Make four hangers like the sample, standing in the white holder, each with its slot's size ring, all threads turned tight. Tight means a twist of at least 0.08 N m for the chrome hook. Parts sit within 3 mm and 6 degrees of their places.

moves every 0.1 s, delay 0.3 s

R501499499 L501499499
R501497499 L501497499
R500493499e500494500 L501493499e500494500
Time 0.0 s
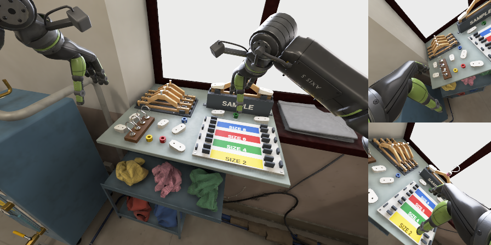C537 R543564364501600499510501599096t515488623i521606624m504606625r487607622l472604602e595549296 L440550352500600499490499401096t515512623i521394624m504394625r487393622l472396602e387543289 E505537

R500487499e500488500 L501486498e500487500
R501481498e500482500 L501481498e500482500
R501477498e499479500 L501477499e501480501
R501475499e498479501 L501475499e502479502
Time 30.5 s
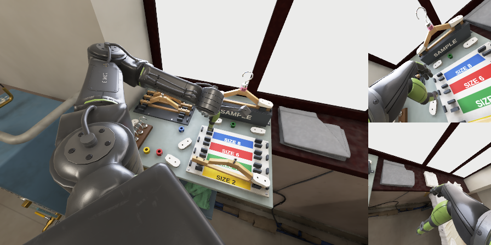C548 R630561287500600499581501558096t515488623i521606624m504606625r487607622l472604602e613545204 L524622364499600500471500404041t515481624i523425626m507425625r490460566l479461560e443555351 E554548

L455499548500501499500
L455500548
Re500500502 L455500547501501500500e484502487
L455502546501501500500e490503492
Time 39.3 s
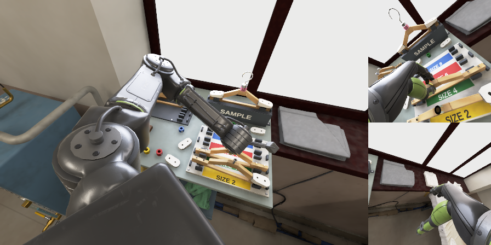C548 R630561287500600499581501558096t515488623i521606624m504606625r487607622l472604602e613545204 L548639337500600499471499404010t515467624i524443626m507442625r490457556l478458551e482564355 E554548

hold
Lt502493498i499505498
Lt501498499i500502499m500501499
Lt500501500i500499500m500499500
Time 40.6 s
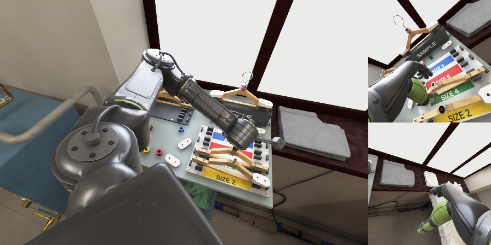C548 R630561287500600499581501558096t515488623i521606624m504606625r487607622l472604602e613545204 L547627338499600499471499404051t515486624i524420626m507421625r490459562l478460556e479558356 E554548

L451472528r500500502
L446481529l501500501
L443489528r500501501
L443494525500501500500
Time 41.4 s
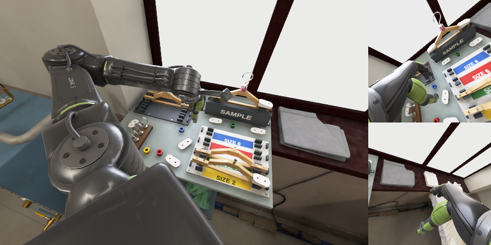C548 R630561287500600499581501558096t515488623i521606624m504606625r487607622l472604602e613546204 L507607360500600499469499405052t515487624i524420626m507420625r490460566l479460559e422554339 E554548

L439512513
L438514511e472501445
L438517508501501501500e479502448
L440520506e486499456
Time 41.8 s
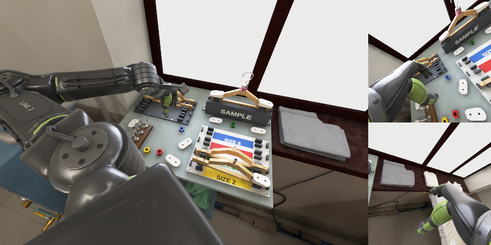C548 R631561287500600499581501558096t515488623i521606624m504606625r487607622l472604602e614546204 L481611368501600499468499405052t515487624i524420626m507420625r490460566l479461560e402557314 E554548

L441524503500501500500e490495462
L443527501e493493469
L445531499e495485481
L448535497e500471498
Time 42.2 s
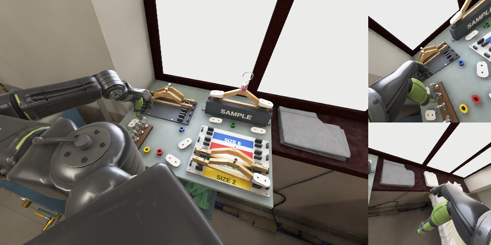C548 R631561287500600499581501558096t515488623i521606624m504606625r487607622l472604602e614546204 L454620372500600499467500406052t515487624i524420626m507420625r490460566l479461560e395556294 E554548

L455538497500501500500e502477509
L465538497e503494514
L475537497
L485531498501500501500
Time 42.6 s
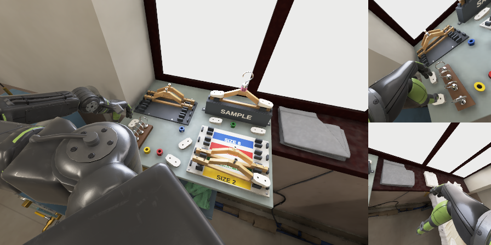C548 R631561287500600499581501558096t515488623i521606624m504606625r487607622l472604602e614546204 L432636372501600499467499406052t515487624i524420626m507420625r490460566l479461560e395548292 E554548

L493523499
L498514499
L500506498
hold
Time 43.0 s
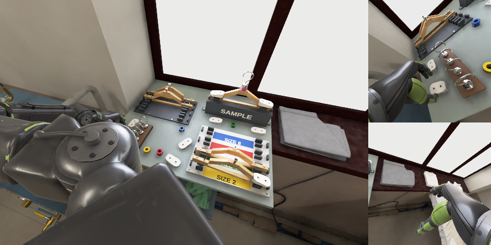C548 R631560287500600499581501558096t515488623i521606624m504606625r487607622l472604602e614545204 L424650371500600500467500406052t515487624i524420626m507420625r490460566l479461560e396551296 E554548

hold
hold
L501508500
L501516500
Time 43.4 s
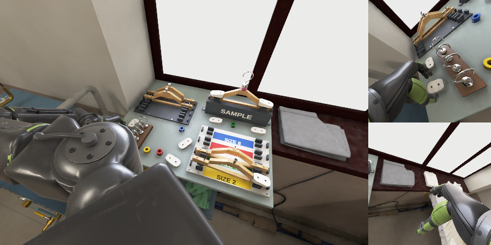C548 R631560287500600499581501558096t515488623i521606624m504606625r487607622l472604602e614545204 L424652371500600500467500406052t515487624i524420626m507420625r490460566l479461560e395553296 E554548

L501516499
L500512499
L500506499
hold
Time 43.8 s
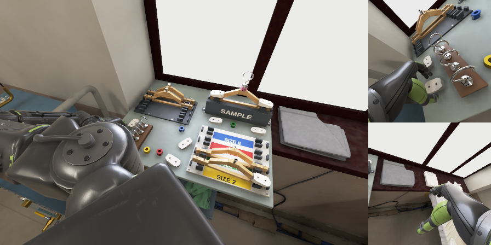C548 R631560287500600499581501558096t515488623i521606624m504606625r487607622l472604602e614545204 L424657371500600500467500406052t515487624i524420626m507420625r490460566l479461560e396558297 E554548

hold
L501499498t500494500i500506500m499506500
L501500498t500498500i500503500m499503500
Lt501487498i499506499m500505499r500500499l500500499
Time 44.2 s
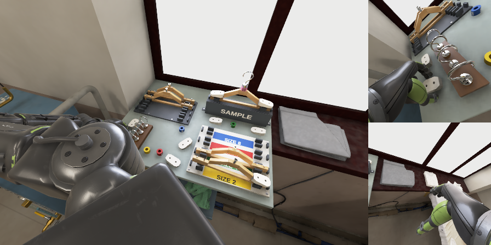C548 R631560287500600499581501558096t515488623i521606624m504606625r487607622l472604602e614545204 L424659371500600500467500406052t515487624i524420626m507420625r490460566l479461560e396559297 E554548

Lt500496500i500505500m500504500r500499500l501500500
Lt500497500i500505500m500504500r500499500
Lt499504500i500504500m500499500l500500501
Lt500494499m500502499
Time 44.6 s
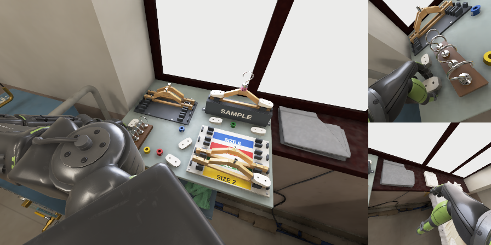C548 R631560287500600499581501558096t515488623i521606624m504606625r487607622l472604602e614545204 L424659371500600500467500406037t516478624i523427625m506426625r490460566l479461559e396560297 E554548

Lt502476494i499510497m500511496r500500498l500500498
L500499499t504462487i498518495m499519494r500500497
Lt504461483i498520493m499521492l501500497
L500496499t503464486i498519495m499519494r500500497l501499497
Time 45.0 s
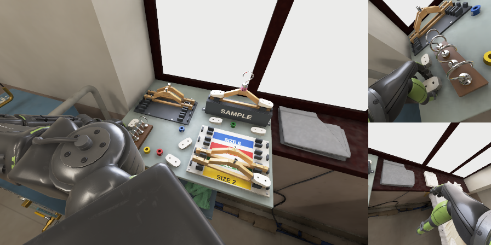C548 R631560287500600499581501558096t515488623i521606624m504606625r487607622l472604602e614545204 L424659371500600500467500406032t516476624i523431625m506427624r490459566l479461559e396560297 E554548

L500484499t502472490i499514496m500515495r500500497
L501469499t501479494i499511497m500512497r500500497l500500498e498478496
L503454499t500483496i499509498m500510498r500500497l500500498e498469490
L508442500t500486497i499507499m500508498l500500498
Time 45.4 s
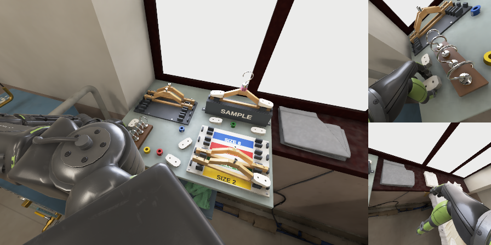C548 R631560287500600499581501558096t515488623i521606624m504606625r487607622l472604602e614545204 L424657371500600500467500406030t516475624i523431625m506428625r490459562l479460556e396557297 E554548

L521441502500499500500t499487497m500507498r500499497l500499498
L534446504t499488497i500506499l500499498
L546457504500498500500t500489497i500505498m500506498
L555467503t500490498i500504499r499499498l500499499e501510511
